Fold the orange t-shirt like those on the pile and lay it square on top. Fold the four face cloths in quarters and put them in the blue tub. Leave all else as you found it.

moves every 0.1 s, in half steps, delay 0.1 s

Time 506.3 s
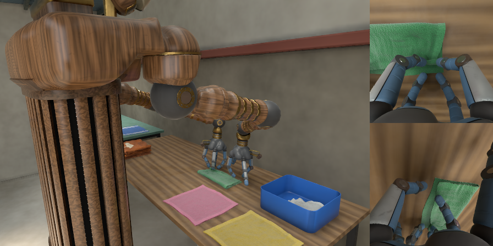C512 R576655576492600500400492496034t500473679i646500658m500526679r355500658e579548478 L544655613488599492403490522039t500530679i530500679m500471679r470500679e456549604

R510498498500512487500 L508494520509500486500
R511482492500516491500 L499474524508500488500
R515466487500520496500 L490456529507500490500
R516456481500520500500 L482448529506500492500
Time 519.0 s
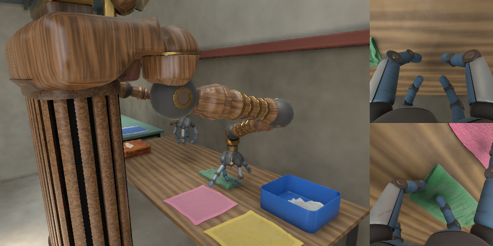C512 R563657563498600502446497584042t500469679i646500657m500531679r354500657e587546469 L500627657500600500402500522070t500545679i545500679m500455679r455500679e409530614

R499492497
R499488497
R499482497
R501478498
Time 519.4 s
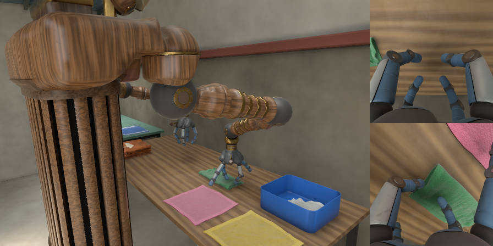C512 R563656563500600500446500584051t500464679i646500657m500535679r354500657e587544470 L500627657500600500402500522070t500545679i545500679m500455679r455500679e409530614

R501478498
R499482497
R499492497
hold
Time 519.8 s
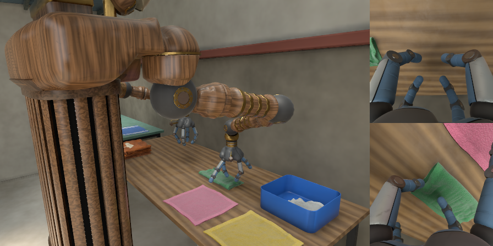C512 R563651563500600500446500584052t500464679i646500657m500536679r354500657e588542469 L500627657500600500402500522070t500545679i545500679m500455679r455500679e409530614

hold
R499500497
R500500496
R504506493502500501500
R505514489505498504500
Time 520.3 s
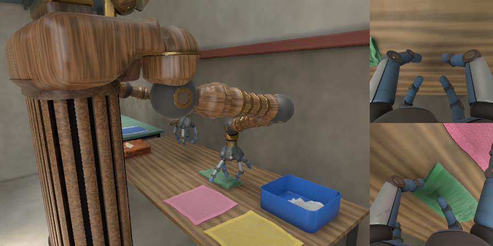C512 R563651563500600500446500584052t500464679i646500657m500536679r354500657e588542469 L500627657500600500402500522070t500545679i545500679m500455679r455500679e409530614

R506520487506498505500e510510480
R508524488509500504500
R504526491507500504500
R502526492505498503500
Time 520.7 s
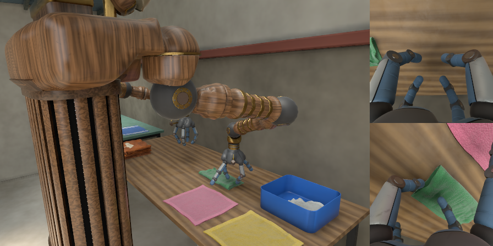C512 R564655561497600504445495584052t500464679i646500657m500536679r354500657e590544465 L500627657500600500402500522070t500545679i545500679m500455679r455500679e409530614

R502522496504498502500
R501518498t500501500m500499500
R498510499502500501500t500504498i498500502m500494498r501500501
R497508501t500508497i493500506m499488495r503500503
